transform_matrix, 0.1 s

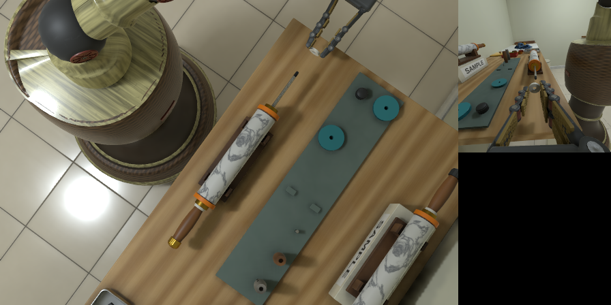R 428 320 73, -4 -96 -27, -100 5 -3, 25. Base. Camera 467 -99 1352, -6 7 -100, 83 56 -1
matrix: -0.042 -0.998 -0.035 0.428 -0.269 0.046 -0.962 0.320 0.962 -0.031 -0.271 0.073; gripper: 0.025
base: 0.000 0.000 0.000

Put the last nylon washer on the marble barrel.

matrix: -0.010 -1.000 -0.021 0.421 -0.244 0.022 -0.969 0.312 0.970 -0.005 -0.244 0.068; gripper: 0.021
